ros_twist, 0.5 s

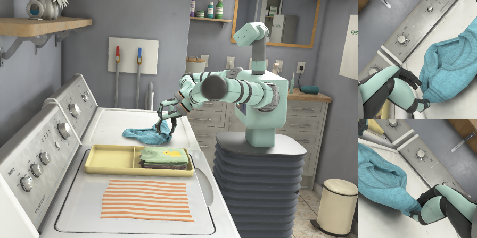R 443 -120 41, 21 1 -98, 98 5 21, 0, tips 13 33 104, 17 46 105, 3 45 104. L 445 114 39, 10 -1 -99, -99 5 -10, 34, tips 12 -16 104, 18 -62 105, 3 -63 105. Base. Camera 573 1702 529, -11 -96 -26, -99 9 8

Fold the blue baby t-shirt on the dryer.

right_twist: {linear: {x: 0.000, y: 0.000, z: 0.000}, angular: {x: 0.00, y: 0.00, z: 0.00}}
right_gripper: {position: 0.000}
right_thumb: {thumb_x: 0.000, thumb_y: 0.000, thumb_z: 0.000}
right_index: {index_x: 0.000, index_y: 0.000, index_z: 0.000}
right_middle: {middle_x: 0.000, middle_y: 0.000, middle_z: 0.000}
left_twist: {linear: {x: 0.002, y: -0.001, z: -0.003}, angular: {x: 0.01, y: 0.07, z: 0.00}}
left_gripper: {position: 0.047}
left_thumb: {thumb_x: 0.001, thumb_y: 0.008, thumb_z: 0.000}
left_index: {index_x: 0.000, index_y: -0.010, index_z: 0.000}
left_middle: {middle_x: 0.000, middle_y: -0.012, middle_z: 0.000}
cmd_vel: {linear: {x: 0.000, y: 0.000}, angular: {z: 0.000}}
